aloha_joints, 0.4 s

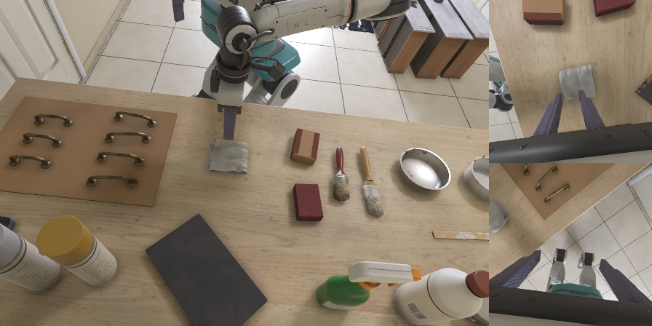R joints 136 -2 -98 70 -43 97 -107, 366 70 250, 0 0 -100, 0 -100 0, 128. L joints -19 123 21 104 120 -82 -22, 406 392 102, 0 0 -100, 71 71 0, 36. Torso joints 229. Camera 728 748 666, -41 -37 -83, -75 65 8
[-0.334, 2.151, 0.374, 1.816, 2.100, -1.427, -0.375, 0.28, 2.381, -0.041, -1.703, 1.229, -0.755, 1.700, -1.872, 1.00, 0.229]

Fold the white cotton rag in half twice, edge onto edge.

[-0.372, 2.160, 0.379, 1.784, 2.091, -1.409, -0.396, 0.28, 2.380, -0.043, -1.704, 1.225, -0.755, 1.701, -1.874, 1.00, 0.229]
